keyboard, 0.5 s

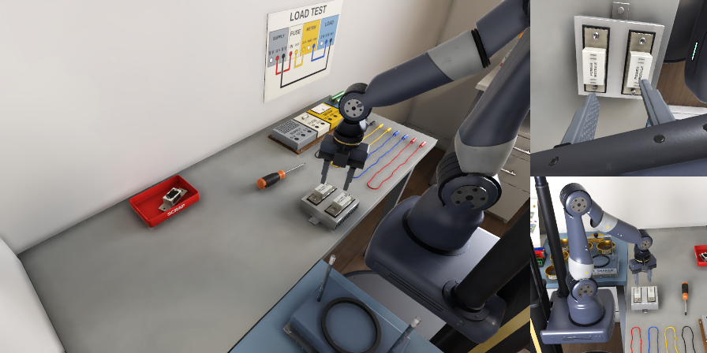R 209 524 593, -3 100 -6, 93 0 -37, 49. Base. Camera 637, 3 65 76, 100 -5 0

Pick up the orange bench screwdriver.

> a55 w26 k8 q47 l1
